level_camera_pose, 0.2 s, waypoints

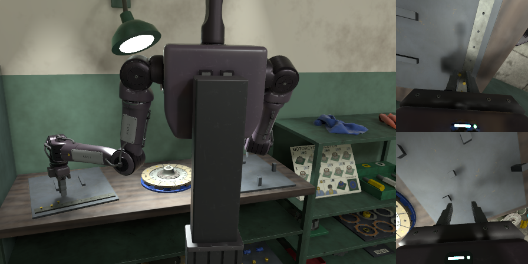R 233 562 1493, 0 100 0, 100 0 -5, 45. L -537 622 1176, 1 100 0, 60 0 -80, 19. Base. Camera 689, 1 29 96, 100 -3 0
R558641623500600500600500495045 L366656544501600500560500420019 B500500500

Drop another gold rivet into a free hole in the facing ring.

L361658542500600500560500420019
